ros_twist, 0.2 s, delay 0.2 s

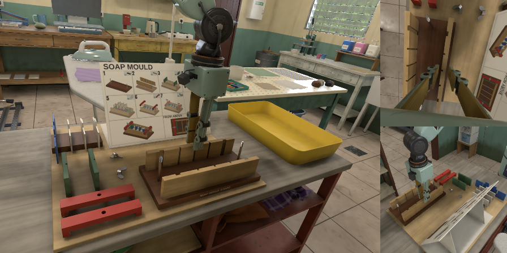R 921 -235 114, 0 -1 -100, -1 100 -1, 34. Camera 562 -785 484, 46 77 -45, 88 -46 13

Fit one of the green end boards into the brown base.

twist: {linear: {x: -0.231, y: 0.000, z: 0.050}, angular: {x: 0.02, y: 0.01, z: 1.06}}
gripper: {position: 0.032}
